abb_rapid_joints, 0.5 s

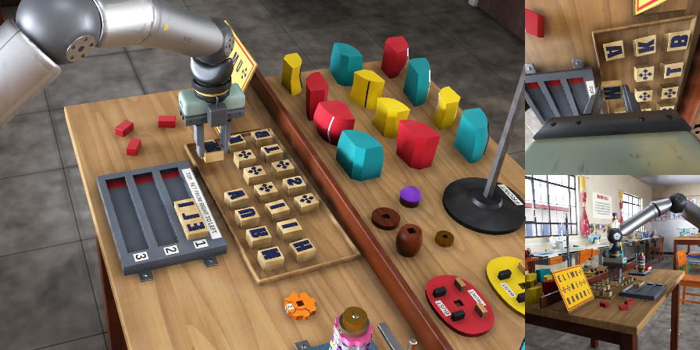R joints -6 47 30 81 -26 58 -48, 599 247 849, 2 0 -100, 100 -1 2, 35. Torso joints 446. Base. Camera 277 -789 1643, 30 73 -62, 94 -34 5
MoveAbsJ [-5.5,47.1,29.7,81.0,-25.9,57.9,-48.3], vmax, fine, tool0;
g_MoveTo 34.8;
Set_torso [445.7];
Set_base [0.0,0.0,0.0];

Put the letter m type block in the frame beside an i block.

MoveAbsJ [1.8,33.0,29.7,106.4,-27.0,42.2,-47.1], vmax, fine, tool0;
g_MoveTo 25.8;
